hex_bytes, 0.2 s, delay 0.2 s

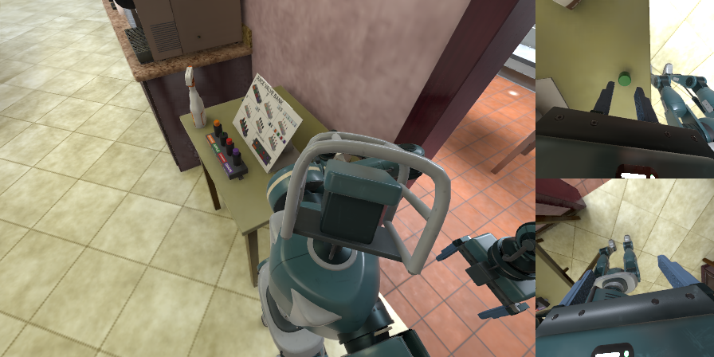R 416 547 157, -1 100 0, 30 0 -95, 110. L 240 849 699, 0 100 0, 12 0 -99, 36. Base. Camera 907, 1 78 62, 100 -1 0

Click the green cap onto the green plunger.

8008008008008008000008007FC805800800800AC3800800800
